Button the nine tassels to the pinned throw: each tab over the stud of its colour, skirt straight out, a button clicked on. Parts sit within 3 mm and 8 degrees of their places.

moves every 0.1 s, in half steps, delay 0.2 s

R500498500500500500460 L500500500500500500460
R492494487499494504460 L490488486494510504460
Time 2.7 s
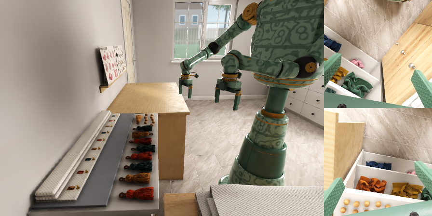C523 R544596540499600500544500410110e600514577 L581577439499600499544500410110e652529424

R479484468498486508460 L475472469484524511460
R463470446498476514469 L456454448470542515473
R448456426497466522500 L445436431458558520500
R441444409500458527500 L439424423448572519500
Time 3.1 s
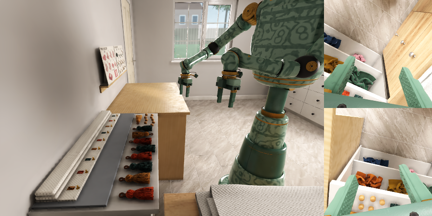C523 R539592534494600498553502415043e598515575 L575572433492599488528491405070e650527420

R439436402503452530500 L445422425441580512500
R440428400506446533500 L452424429436582504500e478460425
R444422402509440537500 L460430434434580495500e483454423
R450418404515438538500 L469436433432578488500e488452422
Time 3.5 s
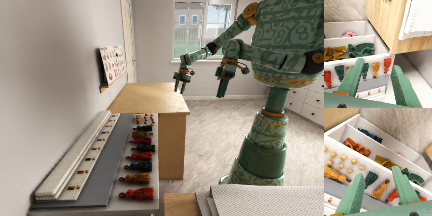C523 R528581516476597495574515435043e594515569 L564557418470588463483457412043e646522410

R455412401519436540500 L478440432431578480500e495450420
R465408402520432540500 L486448428432574471500e500446422
R474404405524428542500 L493454424431570465500e507438422
R483402410531426542500 L503458415435566455500
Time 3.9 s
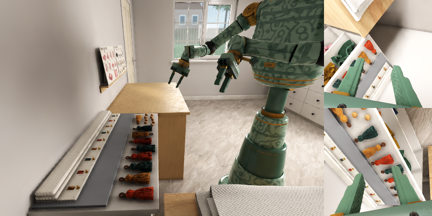C523 R516560492451586487587547485043e586512558 L558542402449566444434429476043e643509389

R491400413534424543500 L514462406439562448500
R502404423537424542500 L524468401447556445500
R511408434540424538500 L534470395454548441500
R519414449544424533500 L547468389463544439500
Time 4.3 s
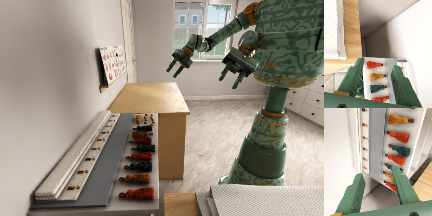C523 R514541475437574477565567537043e581507553 L559535385445558441417455533043e646498376

R523424468549426531500 L560470387474538439500
R525434494553428524500 L573466387486534441500
R525444521558432515500 L584464393500530443500
R524450554559436505500 L592460400512526449500
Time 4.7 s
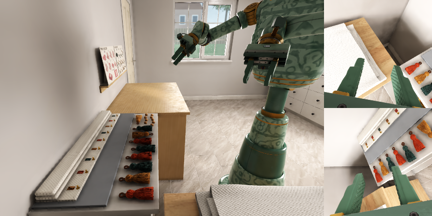C523 R518524466436569466514555582043e575498553 L570528361454567441424505565043e657484361

R521456589561442493500 L600454406523524457500
R520462612556454483500 L601448424531524470500
R519466616546464475500 L597442441537524483500
R516472600531476475500 L581446459536520493500
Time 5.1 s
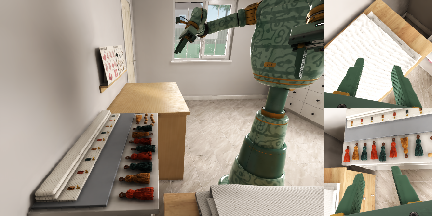C523 R523514479450582473472514595043e572484561 L591519339470585457443520580043e675472351

R512476580520484477500 L562452472532516500500
R509484549511492485500 L536468487520510502500
R503494522 L512486496
hold
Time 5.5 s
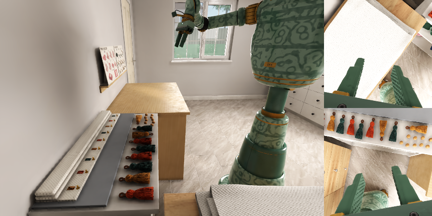C523 R526508498467593484457500590043e574474570 L607509331469594483456501590043e694467348

R497500501501502498500
hold
hold
hold
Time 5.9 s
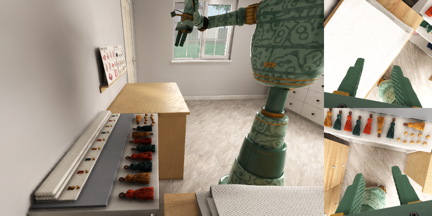C523 R526508500469594485457500590043e575473571 L607508331469594485456500590043e696466348

R502500501 B502500499
B504499498
B505499497
B507499496
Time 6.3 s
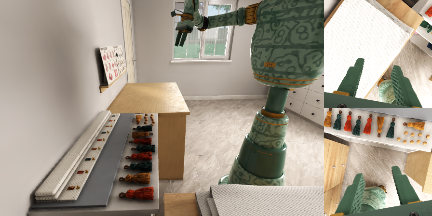C523 R526508500469594485457500590043e574473571 L606508331469594485457500590043e694466347

B509498495
B511497495
B512497494
B514498493
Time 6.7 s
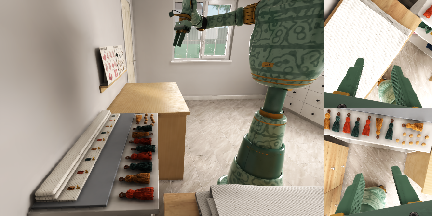C523 R523508501469594486458500591043e572473571 L601508331469594485458500591043e691466346

B516497492
B517497491
B518496490
B520496489
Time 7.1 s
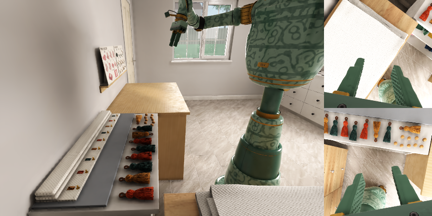C523 R517508503468594486460500592043e568473572 L592508331469594486460500592043e682466345

B522496489
B523496489
B524495488
B525494487
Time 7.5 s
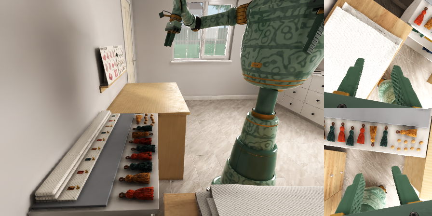C523 R509508506468594487463500593043e563473573 L578508332468594487463500593043e669466342

B525494486
B527495486
B528495485
B528494485
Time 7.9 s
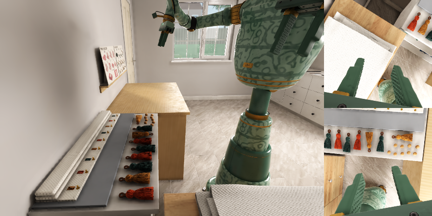C523 R498508510467594489468500595043e554473575 L559508334468594489467500594043e649466340

B529494485
B530494485
B530494484
B530494484
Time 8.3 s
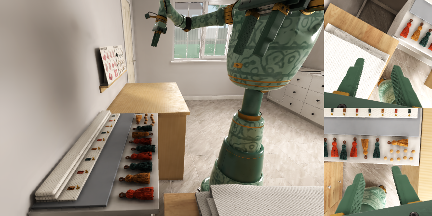C523 R487508515467594490472500596043e546473578 L540508336467594490471500596043e630466338

B530493484
B530493484
B531494484
B531494484
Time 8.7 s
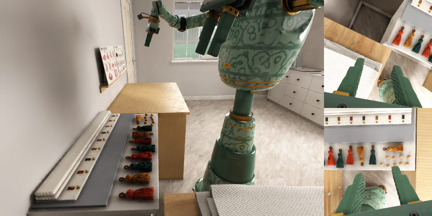C523 R477508520467594492476500597043e540473580 L522508339467594492475500597043e615466337

B530494484
B530494485
B530494485
B529494485
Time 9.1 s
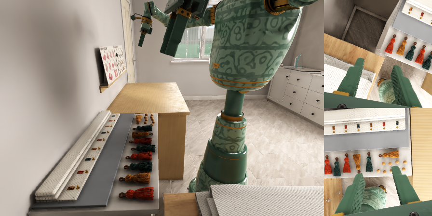C523 R464508527466594493481500598043e529473584 L500508343466594493481500598043e590466337

B528494485
B527494485
B527494486
B526495487
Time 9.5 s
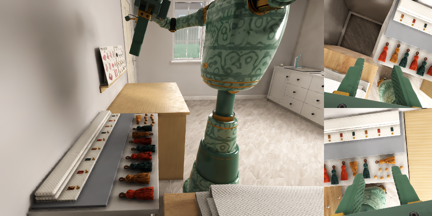C523 R454508534466594495486500599043e522473587 L482508349466594495485500599043e571466338

B525495487
B523495488
B523495488
B521496489
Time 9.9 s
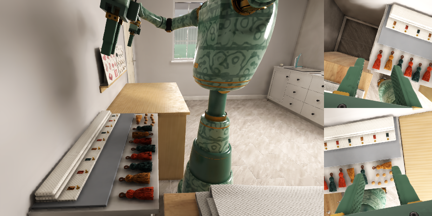C523 R446508540466594496490500599043e515473591 L466508354466594496489500599043e555466340

B520496489
B519496490
B517497491
B515497492
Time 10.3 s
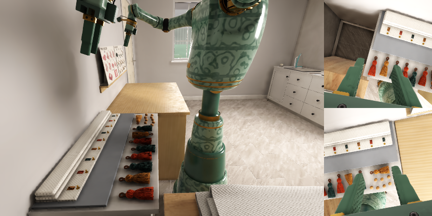C523 R440508544466594497493500600043e511473593 L454508358466594497492500600043e544466341

B514497493
B512497494
B511498495
B509499495
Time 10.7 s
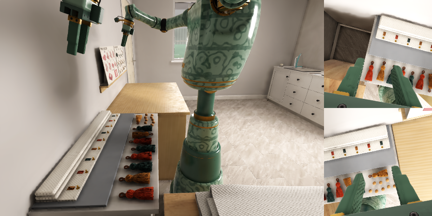C523 R434508549466594498495500600043e507473596 L444508362466594498494500600043e532466343

B507499496
B505499497
B504499498
hold
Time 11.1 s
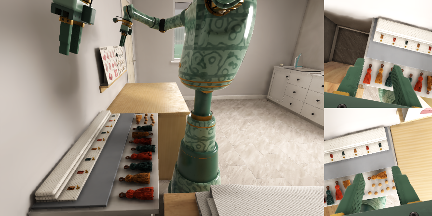C523 R432508550466594499496500600043e505473597 L439508364466594498496500600043e527466344

hold
hold
hold
R502500500 L502502500
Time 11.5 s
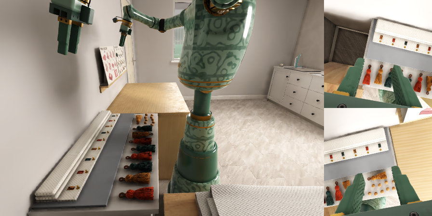C523 R432508551466594499497500600043e504473597 L439508364466594498496500600043e526466344

R500506500e500508500 L500506500e500512500
R500516500e500518500 L500514500e498522500
R500522500e500526500 L500522500e498530500
R500526500e500530500 L500528500e498536500
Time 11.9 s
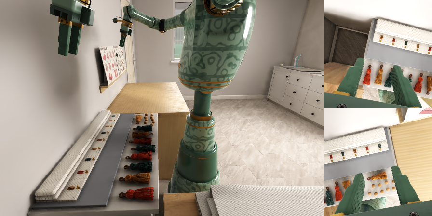C523 R432510551466594499497500600043e504475597 L439510364466594498496500600043e526469344

R502534500e500536500 L500534502e498542500
R502542500e500540500 L502542502e500546500
R500546502e500540502 L502544500e500544500
R500546500e500544502 L500544500e500544500
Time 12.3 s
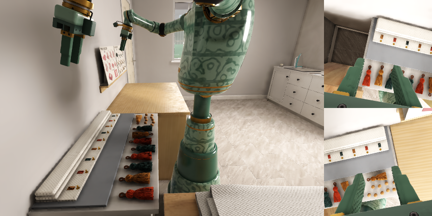C523 R432517551466594499497500600043e504483597 L439518364466594499496500600043e526477344

R500540500e498544500 L500540500e498546500
R500538500e498542500 L500540500e498544500
R502538500e498540502 L502538500e498542500
R502540500e498542502 L502540500e498546498
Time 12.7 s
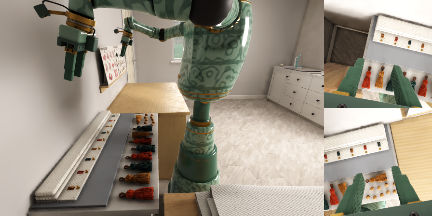C523 R432527551466594499497500600043e504492597 L439527364466594499496500600043e526487344

R500544500e498546502 L500544500e498550500
R500546502e498546500 L500546500e498548500
R500540502e498540502 L500540500e498542498
R500536500e498538502 L500536500e498540498
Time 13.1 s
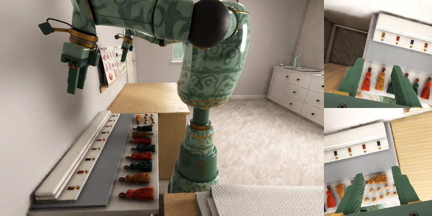C523 R432535551466594499497500600043e504499597 L439535364466594498496500600043e526495344

R502542500e496542500 L502542500e498544498
R502542500e496544502 L502542500e498546498
R500542500e496544502 L500542500e498546498
R500544500e496546500 L500544500e498548498
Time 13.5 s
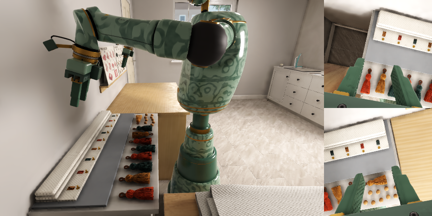C523 R432545551466594499497500600043e503511598 L439546364466594498496500600043e526507343

R502544500e496544500 L502542500e498546498
R502540500e496540502 L502540500e498542498
R500542500e496542502 L500542500e496544498
R500542500e496544502 L500542500e496544498
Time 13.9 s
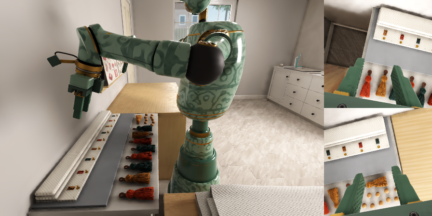C523 R432554551466594499497500600043e503518598 L439554364466594498496500600043e525514343

R500542500e496544502 L500542500e498544498
R500540500e496540502 L502540500e498542498
R502538500500500498500e496540502 L502538500500500498500e498542498
R502536500e496538502 L500536500e496538498
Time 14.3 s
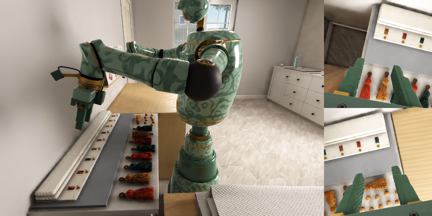C523 R431563551466594499497500600043e502527599 L439563364466594498496500600043e525524342

R500536500e496536504 L500536500e498536496
R500538500e496540504 L502538500e500542496
R500540500e496542504 L502540502e500544496
R500540500e496542504 L500540502e498542496
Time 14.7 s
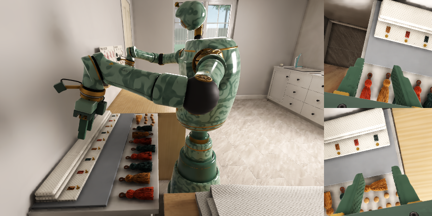C523 R431571551466594499497500600043e501536600 L439571364466594498496500600043e524532342

R502542500e496544504 L500542500e498544496
R502540500e496544504 L500542500e500544496
R500540502e496542504 L502540500e500542496
R500538500e496538504 L502536500e500538496
